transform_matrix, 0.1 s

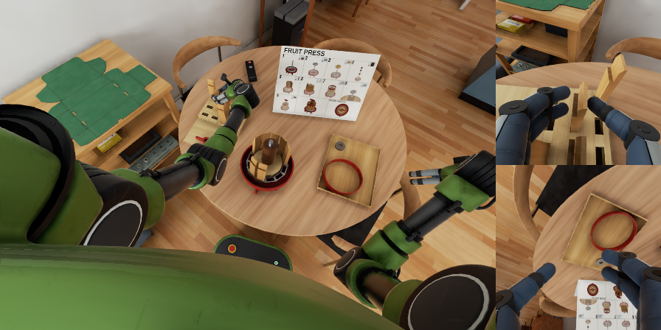R 491 -440 1000, 30 12 -95, -38 93 0, 55, tips 0 -36 145, 12 36 147, -12 35 147. L 730 356 868, 9 81 -59, 99 -11 0, 21, tips 0 19 146, 12 -18 146, -12 -19 146. Base. Camera 93 17 1619, 41 12 -91, 29 -96 0
right matrix: -0.876 -0.377 0.300 0.491 -0.356 0.926 0.124 -0.440 -0.324 0.002 -0.946 1.000; gripper: 0.055; thumb: 0.000 -0.036 0.145; index: 0.012 0.036 0.147; middle: -0.012 0.035 0.147
left matrix: 0.063 0.994 0.085 0.730 0.582 -0.106 0.806 0.356 0.811 -0.001 -0.586 0.868; gripper: 0.021; thumb: 0.000 0.019 0.146; index: 0.012 -0.018 0.146; middle: -0.012 -0.019 0.146
base: 0.000 0.000 0.000

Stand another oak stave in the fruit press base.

right thumb: 0.000 -0.037 0.145
left matrix: 0.063 0.994 0.085 0.730 0.583 -0.106 0.806 0.356 0.810 -0.001 -0.586 0.868; gripper: 0.014; thumb: 0.000 0.014 0.146; index: 0.012 -0.014 0.146; middle: -0.012 -0.014 0.146
